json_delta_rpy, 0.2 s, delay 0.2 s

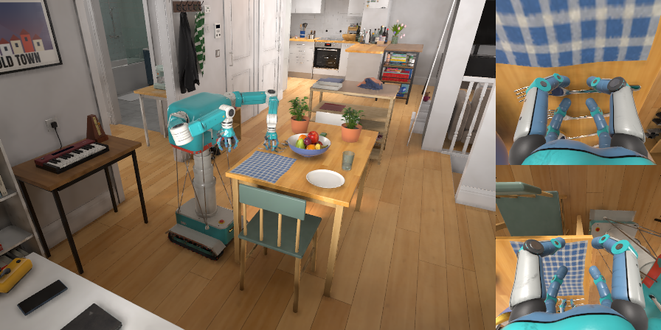R 372 -223 196, 0 0 -100, -73 68 0, 55, tips 0 -34 123, 34 0 123, 0 34 123, -34 0 123. L 418 246 22, 0 -1 -100, -69 -72 0, 38, tips 0 26 123, 26 0 123, 0 -26 123, -26 0 123. Base. Camera 1305 -1604 931, -45 77 -45, 87 50 -1

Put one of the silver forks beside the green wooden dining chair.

{"left": {"position": {"x": 0.4, "y": -0.5, "z": -1.2}}}
